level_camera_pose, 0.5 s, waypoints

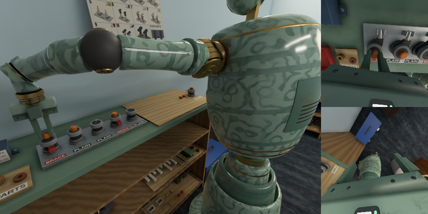R 532 193 1095, 0 100 0, 99 0 11, 110. L -402 285 448, 0 100 0, 84 0 54, 20. Base. Camera 371, -1 40 92, 100 2 0
R633548524500600500599500511110 L400571362500600500584500554020 B500500500

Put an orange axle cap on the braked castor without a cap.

L400573362500600500584500554036
